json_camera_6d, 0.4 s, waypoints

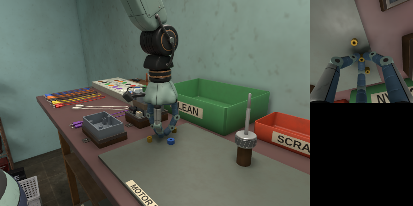R 20 81 622, 4 95 31, 26 -31 91, 8, tips 0 -12 147, 12 6 146, -10 6 147. Base. Camera 300, -5 -95 -31
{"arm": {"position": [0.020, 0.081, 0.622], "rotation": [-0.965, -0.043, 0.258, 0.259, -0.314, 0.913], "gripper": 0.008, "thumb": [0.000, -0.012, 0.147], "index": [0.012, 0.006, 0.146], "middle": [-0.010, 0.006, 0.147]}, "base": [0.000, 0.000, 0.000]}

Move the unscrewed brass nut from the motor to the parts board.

{"arm": {"position": [0.020, 0.083, 0.624], "rotation": [-0.966, -0.041, 0.256, 0.255, -0.315, 0.914], "gripper": 0.017, "thumb": [0.000, -0.017, 0.146], "index": [0.017, 0.008, 0.146], "middle": [-0.015, 0.009, 0.146]}, "base": [0.000, 0.000, 0.000]}
